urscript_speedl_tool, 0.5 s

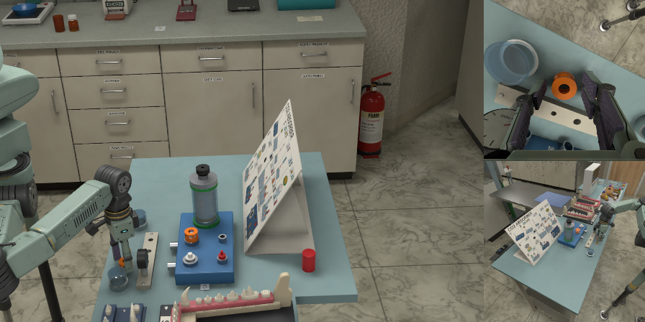R -339 1062 1324, 0 100 0, -44 0 90, 53. Base. Camera 1090, -2 50 86, 100 3 0

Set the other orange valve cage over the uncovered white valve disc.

speedl(in_tool([0.000, 0.000, 0.002, 0.00, 0.00, 0.00]), a=5)
rq_move(189)
set_base([0.000, 0.000, 0.000])
